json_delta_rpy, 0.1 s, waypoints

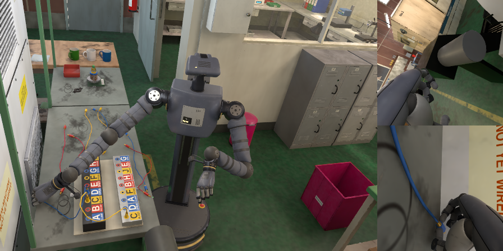R 597 -667 -5, -30 -56 -77, 89 -45 -2, 4, tips 17 33 107, 18 59 108, 6 44 75, -10 40 66, -21 39 59. L 572 116 155, 35 25 -90, -90 36 -25, 36, tips 15 -12 111, 15 -82 112, 6 -43 74, -10 -40 66, -21 -39 60. Base. Camera 1601 -16 1237, -83 0 -55, -9 99 14

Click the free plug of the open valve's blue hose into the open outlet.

{"right": {"position": {"x": -6.2, "y": 1.4, "z": 0.0}, "rotation": {"roll": -4.2, "pitch": -8.3, "yaw": 0.3}, "grip": 0.00, "thumb": {"thumb_x": 3.1, "thumb_y": 21.2, "thumb_z": -13.7}, "index": {"index_x": 4.7, "index_y": -21.3, "index_z": -15.1}, "middle": {"middle_x": 0.0, "middle_y": 0.0, "middle_z": -3.0}, "ring": {"ring_x": 0.0, "ring_y": 0.0, "ring_z": -2.5}, "little": {"little_x": 0.0, "little_y": 0.0, "little_z": -2.0}}, "left": {"position": {"x": -0.4, "y": -1.3, "z": 0.2}, "rotation": {"roll": -0.3, "pitch": 0.0, "yaw": -0.1}, "index": {"index_x": -0.5, "index_y": -0.4, "index_z": 0.2}, "middle": {"middle_x": 0.0, "middle_y": 0.0, "middle_z": 0.1}, "ring": {"ring_x": 0.0, "ring_y": 0.0, "ring_z": 0.2}, "little": {"little_x": 0.3, "little_y": 0.0, "little_z": 0.0}}}
